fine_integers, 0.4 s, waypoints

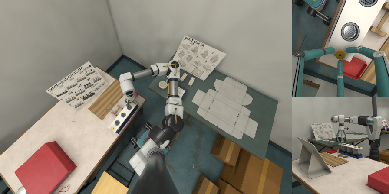R 414 -158 129, 0 0 -100, 100 8 0, 32, tips 0 -23 199, 19 11 200, -20 11 200. Base. Camera 131 -47 987, 25 -25 -93, -70 -71 0
41359,-15776,12935,21269,23107,42,3224,0,-2273,19940,1914,1126,19953,-1956,1135,19985,0,0,0

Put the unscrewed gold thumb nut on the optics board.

41370,-15796,12889,30316,8216,11,3235,0,-2254,19944,1938,1131,19946,-1971,1135,19979,-1,0,0
